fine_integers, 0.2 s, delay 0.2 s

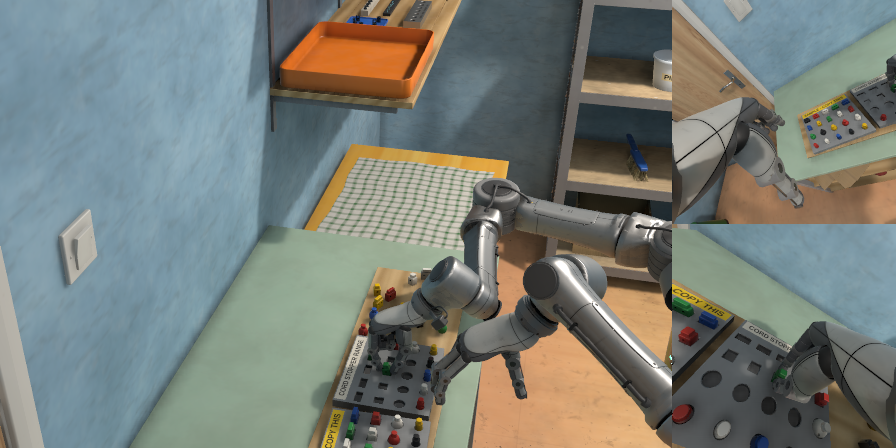R 674 -92 41, 4 9 -99, 97 -26 2, 4, tips 16 36 134, 17 64 136, 7 48 67, -11 46 60. L 549 246 278, 0 0 -100, -100 0 0, 104, tips 9 10 133, 25 -112 135, 6 -113 135, -11 -113 131. Base. Camera 751 1284 1164, 2 -86 -50, -100 -2 1
67427,-9239,4083,-24530,-18787,-1440,397,1615,3582,13388,1689,6364,13571,734,4836,6739,-1080,4634,6010,54929,24636,27835,22208,-22202,-25,10370,877,992,13309,2489,-11246,13485,647,-11257,13531,-1138,-11323,13129,0,0,0

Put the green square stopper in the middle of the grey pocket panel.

67432,-9214,4071,-24530,-18787,-1441,781,1543,3248,13390,1639,6700,13570,730,4840,6735,-1077,4598,6020,54952,24633,27824,22204,-22200,-23,10370,877,992,13309,2492,-11246,13485,647,-11257,13531,-1140,-11323,13129,2,1,2
